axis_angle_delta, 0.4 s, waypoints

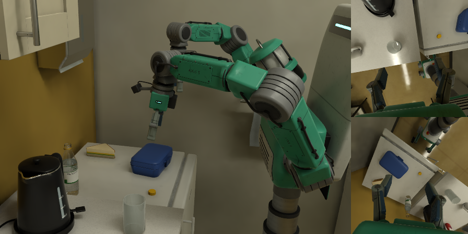R 456 -145 1256, -1 -1 -100, -27 96 0, 76. L 501 249 1219, 16 -4 -99, -7 -100 3, 100. Base. Camera 388 1310 1647, 5 -94 -34, -100 -6 4

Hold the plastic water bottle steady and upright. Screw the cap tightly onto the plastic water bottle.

right position: 3.4 6.7 -9.4; rotation: 0.01 -0.01 1.00 26.2; gripper: 5.4
left position: 6.8 -4.0 -9.6; rotation: -0.23 -0.90 -0.37 18.6
